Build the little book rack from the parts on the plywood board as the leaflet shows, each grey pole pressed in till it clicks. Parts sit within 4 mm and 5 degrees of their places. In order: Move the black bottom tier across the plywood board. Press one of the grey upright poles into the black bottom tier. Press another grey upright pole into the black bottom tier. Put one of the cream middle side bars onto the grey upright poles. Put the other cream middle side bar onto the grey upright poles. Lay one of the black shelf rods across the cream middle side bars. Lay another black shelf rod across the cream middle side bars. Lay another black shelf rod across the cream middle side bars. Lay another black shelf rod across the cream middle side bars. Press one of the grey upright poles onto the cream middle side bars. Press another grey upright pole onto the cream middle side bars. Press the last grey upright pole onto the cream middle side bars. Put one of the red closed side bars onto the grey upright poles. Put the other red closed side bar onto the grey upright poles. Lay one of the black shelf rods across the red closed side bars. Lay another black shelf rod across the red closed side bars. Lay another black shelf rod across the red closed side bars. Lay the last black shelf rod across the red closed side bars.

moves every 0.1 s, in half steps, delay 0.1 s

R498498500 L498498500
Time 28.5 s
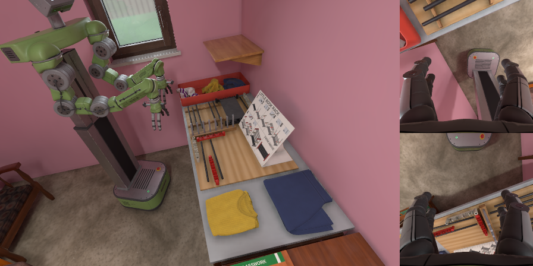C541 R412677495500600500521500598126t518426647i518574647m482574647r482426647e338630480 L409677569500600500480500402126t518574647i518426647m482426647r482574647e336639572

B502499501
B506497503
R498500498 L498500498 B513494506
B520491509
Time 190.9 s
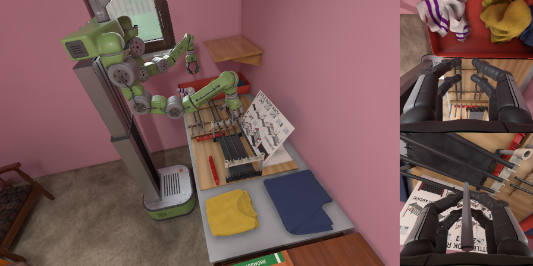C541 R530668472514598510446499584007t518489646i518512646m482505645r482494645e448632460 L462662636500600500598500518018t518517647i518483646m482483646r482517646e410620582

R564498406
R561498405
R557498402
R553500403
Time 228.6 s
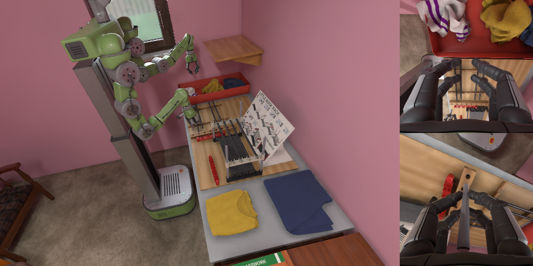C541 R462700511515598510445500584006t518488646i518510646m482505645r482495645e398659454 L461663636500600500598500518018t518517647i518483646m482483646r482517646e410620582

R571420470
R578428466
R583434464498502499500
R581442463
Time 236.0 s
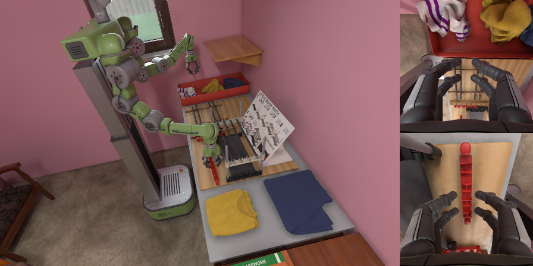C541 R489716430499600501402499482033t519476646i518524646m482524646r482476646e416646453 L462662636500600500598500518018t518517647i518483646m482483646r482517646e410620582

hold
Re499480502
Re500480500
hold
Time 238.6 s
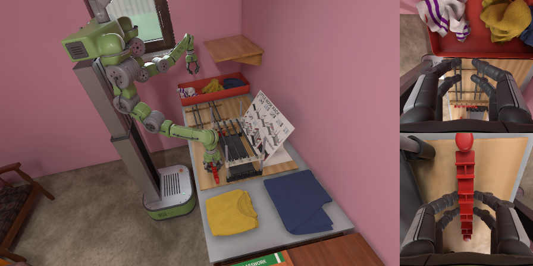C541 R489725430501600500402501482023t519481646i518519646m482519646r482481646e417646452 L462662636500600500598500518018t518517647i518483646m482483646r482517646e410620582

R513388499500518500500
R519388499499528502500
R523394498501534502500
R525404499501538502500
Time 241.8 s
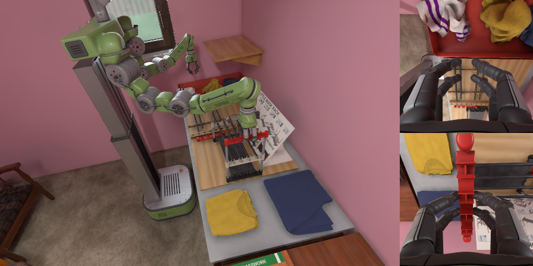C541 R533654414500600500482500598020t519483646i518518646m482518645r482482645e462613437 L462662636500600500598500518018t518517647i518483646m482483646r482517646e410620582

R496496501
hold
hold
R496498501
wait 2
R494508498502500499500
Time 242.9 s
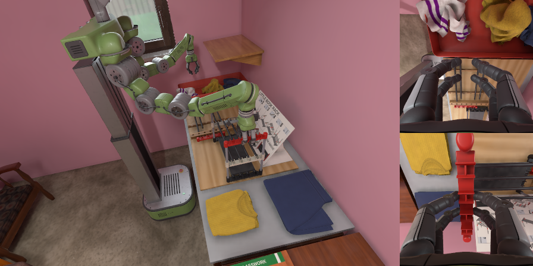C541 R532657414502600502482499598020t519483646i518518646m482518645r482482645e460616437 L461662636500600500598500518018t518517647i518483646m482483646r482517646e410620582

R498518501
R498510499
hold
hold
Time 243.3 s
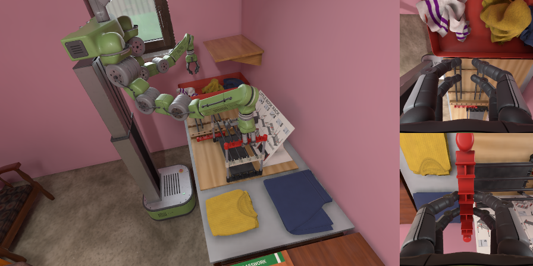C541 R532660415502600502482499598020t519483646i518518646m482518645r482482645e460618437 L462662636500600500598500518018t518517647i518483646m482483646r482517646e410620582

hold
Rt500516493i500476490m500477490r500523490 L502506478498500499500t500503500i500497500m500497500r500503500
R498498501t500506498i500492497m500492497r500508497 L507514452496500499500t500509500i500491500m500491500r500509500
Rt500499500i500501500m500501500r500499500 L511524426494500498500t500514500i500486500m500486500r500514500
R496492499t500499500i500501500m500501500r500499500 L513530410494500498500t500516500i500483500m500483500r500517500
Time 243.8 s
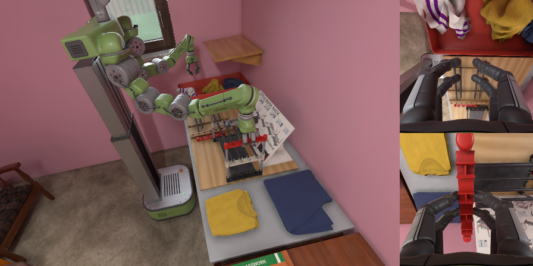C541 R532660415501600502482499598021t519482646i518519646m482518646r482482645e460618437 L462664632501600499598500518024t518520647i518480646m482480646r482520646e409621580

R497472497500498500500t500498500i500501500m500501500r500499500 L516536401492500500500t500515500i500484500m500484500r500516500
R498448499500496500500t500498500i500501500m500501500r500498500 L517536397492498500500
R498436506500486500500t500497500i500503500m500503500r500497500 L517536397490498499500
R494440513500474500500 L517538397490500497500
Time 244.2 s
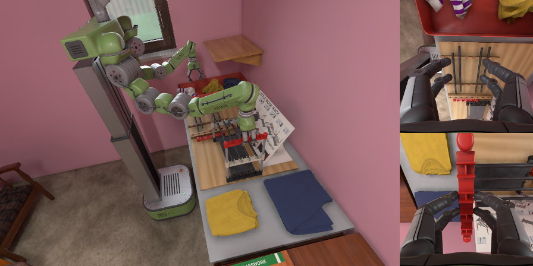C541 R532657414501600502481499598025t519480646i518521646m482521646r482480646e461615437 L466670614501600495598500518058t518538647i518464647m482463646r482537647e405627571

R493456519500466500500t500498500r500498500 L517538399490500497500
R494472519500462500500t500498500i500502500m500502500r500498500 L517538399490500497500
R494484519499460502500 L517536399490500499500
R495492517499460502500e494468513 L519536397490500499500
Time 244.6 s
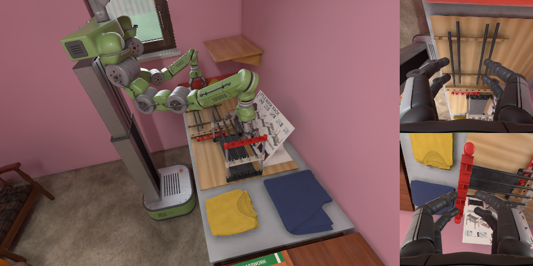C541 R531646417501600502459499591031t519476646i518524646m482523646r482477646e461608438 L470679590502599489598500519064t518540647i518460646m482460646r482540647e401634564

R494498519500460500500m500501501r500499501e488470511 L519538399492500498500
R496500520500462500500e492486512 L517538399490500497500e495522488
R494504519498462499500 L517538399490500497500
R494504519498462499500 L518534399490498497500
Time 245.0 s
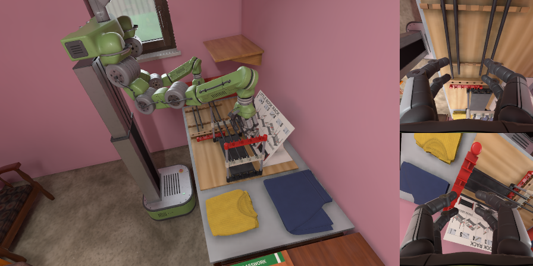C541 R531646421500600502435499576033t519476646i518525646m482525647r482475647e459603441 L475687568503599483598500518064t518540647i518460646m482460646r482540646e400640559

R494510519500460500500 L518536399490498497500
R494508519500460500500 L517536399490500497500
R494510519500460500500 L518536399490500497500
R494512519500462500500 L519536397490500497500
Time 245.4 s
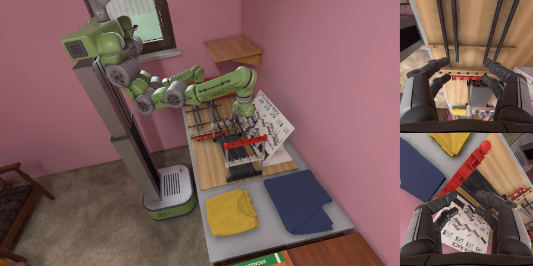C541 R530647424500600501418499557033t519476646i518525646m482525647r482475647e458603443 L478694549504598478598501519064t518540647i518460646m482460646r482540647e400644556

R494512519500462500500 L519536397490498497500
R494512519500460500500 L518536399491498495500
R490514520500460500500 L518536399491500495500
R484516518499462498500 L517534403490500497500
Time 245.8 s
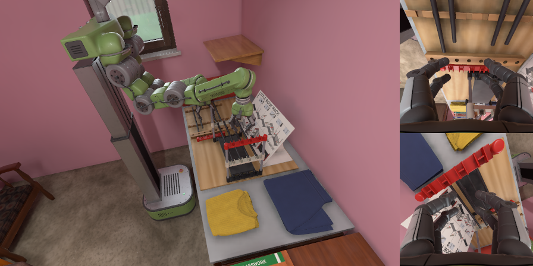C541 R530650429499600501404499528033t519476646i518525646m482525647r482475647e456604445 L483703525505596472598500519064t518540647i518460646m482460646r482540647e403647552

R479520517499464498500 L516528415492500498500
R475520514500466500500 L514524431492500498500
R475520514500470500500 L511518447
R478522512500474500500 L509514461495498496500
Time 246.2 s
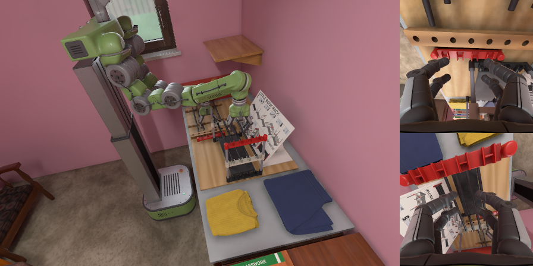C541 R526654432500600500400500502033t519476646i518525646m482525647r482475647e452607447 L486709506506595468598501519064t518540647i518460646m482460646r482540647e408649548

R480524511500478500500 L506508471
R483530510500482500500
R488530507500488500500 L499500498
R493520504500494500500
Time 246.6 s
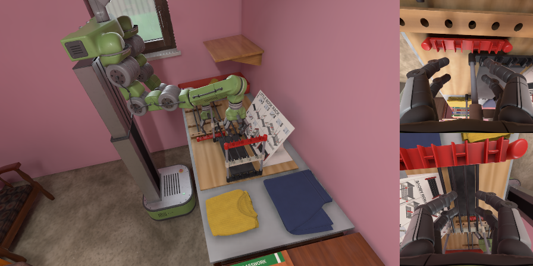C541 R523660434500600500401500485033t519476646i518525646m482525647r482475647e448611448 L488712500507594466598500520064t518540647i518460646m482460646r482540646e410653546

Le506512500
Le506512500
Le506512500
Le506512500
Le506512500
R497498503 L499500502
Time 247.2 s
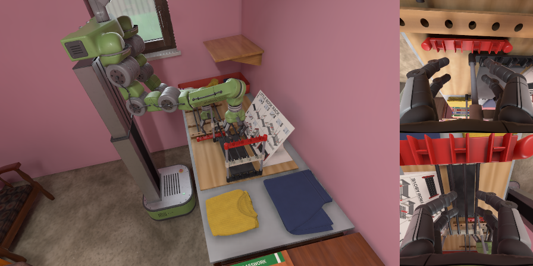C541 R522663434500600500402500483033t519476646i518525646m482525647r482475647e447612448 L488712500507594466598500520064t518540647i518460646m482460646r482540647e410653546

L499500504
hold
hold
hold
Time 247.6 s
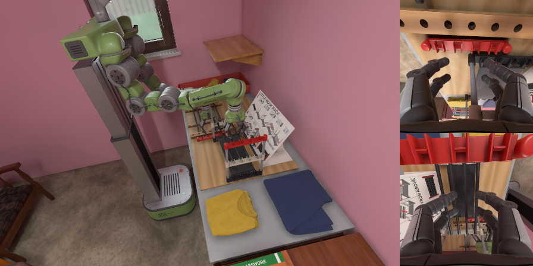C541 R522663434500600500402500483033t519476646i518525646m482525647r482475647e447612449 L488712500507594466598500520064t518540647i518460646m482460646r482540647e410653546

L498506501505500497500
L498516499510500495500
L496534499510498495500
L498546499508498494500
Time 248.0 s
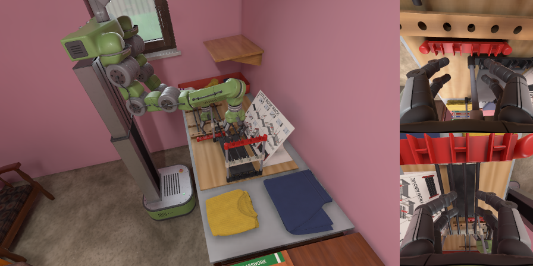C541 R522663434500600500402500483033t519476646i518525646m482525647r482475647e447612449 L488714500509595469598498520064t518540647i518460646m482460646r482540647e410653545

R497498503 L498542501
L498530501
L498516501
hold
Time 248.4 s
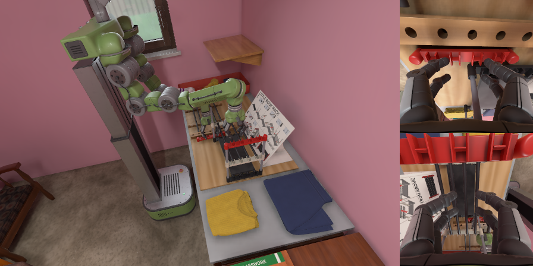C541 R522663434500600500402500483033t519476646i518525646m482525647r482475647e447612449 L488722500511596473598495520064t518540647i518460646m482460646r482540647e409654545

hold
L497500503501502504500
L499500504500502506500i500499501
R498498501 L499500502499502504500
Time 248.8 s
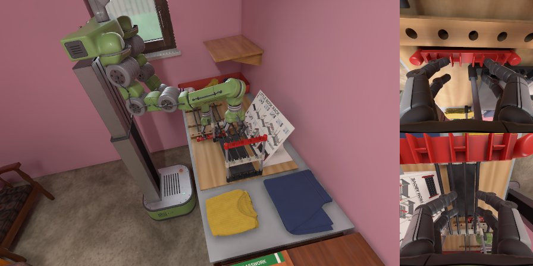C541 R522663434500600500402500483033t519476646i518525646m482525647r482475647e447612449 L488723500509596473598496520064t518540647i518460646m482460646r482540647e410654544

Le507508498
Le504510499
L498498501500500500500
hold
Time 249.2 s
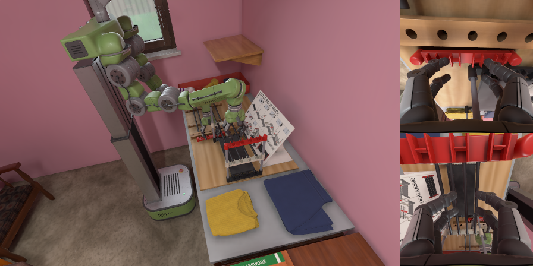C541 R522663434500600500402500483033t519476646i518525646m482525647r482475647e447612449 L488723500507596472598498519064t518540647i518460647m482460646r482540647e411654544

Li500499500
Lt500497500i500503499m500503500r500497500
L499502502t500495500i500505499m500505500r500495500e502506499
L498502501t500495500i500505500
Lt500499500i500502500m500501500r500498500
Lt500495499i500510499m500508499r500491499
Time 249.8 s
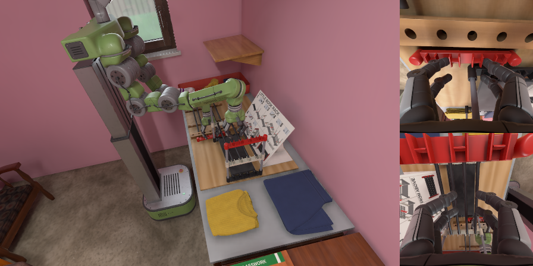C541 R522663434500600500402500483033t519476646i518525646m482525647r482475647e447613449 L488723500507596472598498519059t518537647i518462646m482463646r482538647e412654544

L498500501t500492498i500512498m500510498r500489498
Lt500490498i500514498m500512498r500487498
Lt500488498i500516497m500510498r500486497
Lt500486498i500518497m500509499r500490498
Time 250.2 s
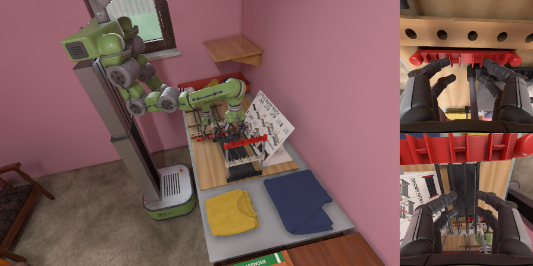C541 R522663434500600500402500483033t519476646i518525646m482525647r482475647e447613449 L488723500507596472598498519057t518536646i518463646m482473645r482529645e412654544

Lt500485498i500520497m500508499r500492499
Lt500488498i500517498m500501500r500500501
Lt500491499i500513499m500495502r500505502
Lt500493499i500511499m500492502r500508502
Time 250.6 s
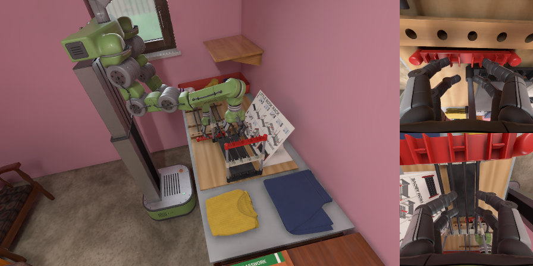C541 R522663434500600500402500483033t519476646i518525646m482525647r482475647e447613449 L488723500507596472598498519056t518535647i518463646m482481644r482521644e412654544

Lt500494499i500509499m500492502r500505501e500504500
L498486501501500498500t500495500i500508500m500493501r500504501
L499458504501498496500t500496499i500507499r500503500
L507430510i500507499m500496500r500503500
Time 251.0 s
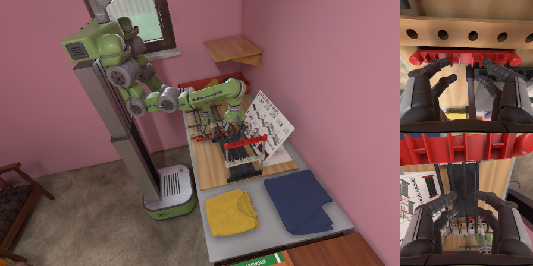C541 R522663434500600500402500483033t519476646i518525646m482525647r482475647e447613449 L488722500507596473598498519057t518536647i518462647m482473646r482528646e411655544

L518416524t500496499i500506499
L529412535502500501500t500494499i500508499m500501500r500499500
L536408542t500491499i500514498m500506499r500494499
L539408545t500486498i500520496m500513497r500488497
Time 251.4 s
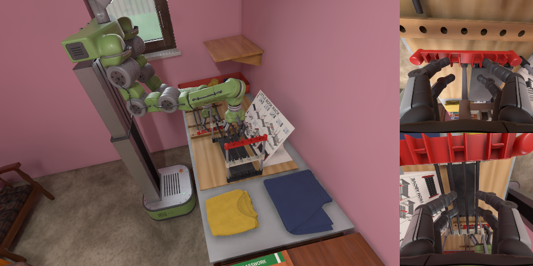C541 R522663434500600500402500483033t519476646i518525646m482525647r482475647e447613449 L492706504509596473598496520058t518536647i518462647m482469646r482530646e413654545

L543408548t500485498i500522496m500513497r500487497e549476504
L541412547t500489498i500517497m500504499r500496499e552474507
L541412547t500492498i500514498m500496501r500504501e554468507
L536416535t500493499i500511499m500492502r500508502e555462505
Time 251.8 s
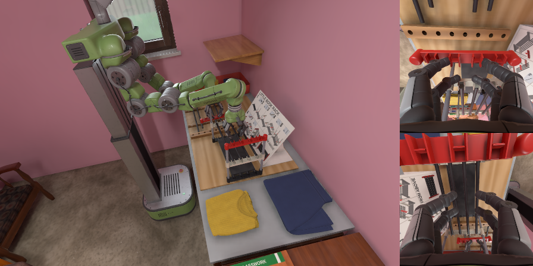C541 R522663434500600500402500483033t519476646i518525646m482525647r482475647e447613449 L500688514509596473598496520056t518535647i518463647m482481643r482519644e422649546

L531422515t500494499i500509499m500492502r500508502e550464500
L524424488t500495499i500508499m500494501r500506501
L520422460i500507499m500495501r500505501
L517420442t500496499
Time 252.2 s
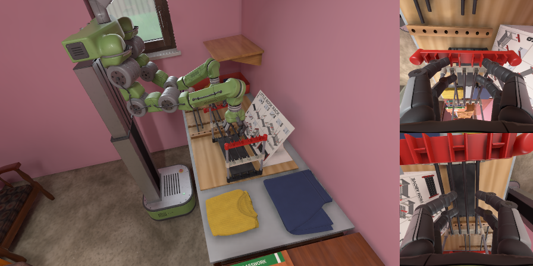C541 R522663434500600500402500483033t519476646i518525646m482525647r482475647e447613449 L506674518509596473598497520057t518536647i518463647m482473646r482526646e431642546

L516416436
L518418438t500493500i500510499m500502500r500498500
L516426444t500490499i500515498m500507499r500493499
L514438452t500488498i500518497m500510498r500490498
